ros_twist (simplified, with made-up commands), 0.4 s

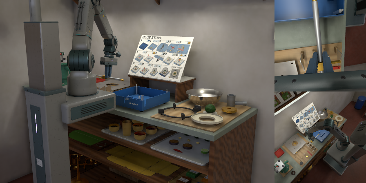R 442 215 151, -14 0 -99, -99 0 14, 11. Base. Camera -882 -1181 508, 73 64 -23, 65 -76 0

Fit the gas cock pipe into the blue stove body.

twist: {linear: {x: -0.068, y: -0.268, z: -0.003}, angular: {x: 0.00, y: 0.00, z: 0.00}}
gripper: {position: 0.000}
cmd_vel: {linear: {x: 0.000, y: 0.000}, angular: {z: 0.000}}
